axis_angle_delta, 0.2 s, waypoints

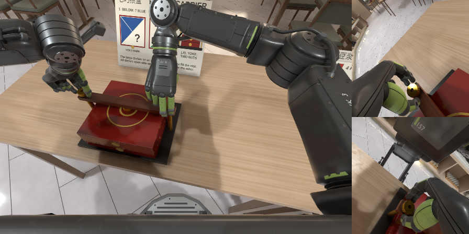R 382 20 155, 0 0 -100, -99 12 0, 34, tips 15 22 125, 23 71 125, 6 71 125, -10 40 66, -22 39 60. L 439 295 156, 1 -2 -100, -46 -89 1, 35, tips 15 -22 124, 24 -71 126, 6 -72 125, -10 -40 66, -21 -40 59. Base. Head 0 55. Camera 95 2 506, 57 0 -82, 0 -100 0

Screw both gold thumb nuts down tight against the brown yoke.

right position: 0.1 0.0 0.1; rotation: -0.04 -0.03 1.00 14.5; gripper: 3.4; thumb: 0.0 0.0 0.0; middle: 0.0 0.1 0.0; little: 0.1 0.0 -0.1
left position: -0.1 -0.1 -0.1; rotation: 0.03 0.04 1.00 14.5; gripper: 3.5; thumb: 0.0 0.0 0.0; index: 0.0 -0.1 0.0; middle: 0.0 -0.1 0.0; ring: 0.0 0.0 0.0; little: 0.0 0.0 -0.1
base: 0.0 0.0 0.0
